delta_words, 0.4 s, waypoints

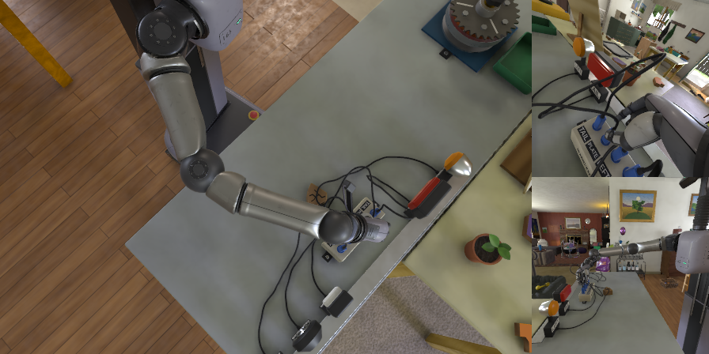R 272 986 170, 14 91 38, 94 0 -35, 9, tips 13 24 104, 13 55 105, 5 37 62, -8 34 53. Base. Camera 1937, 1 96 27, 100 -1 0

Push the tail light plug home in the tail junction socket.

R right 19 down 2 away 19 tipaway 0 open 4t500498500i499503500m500500501r500500502
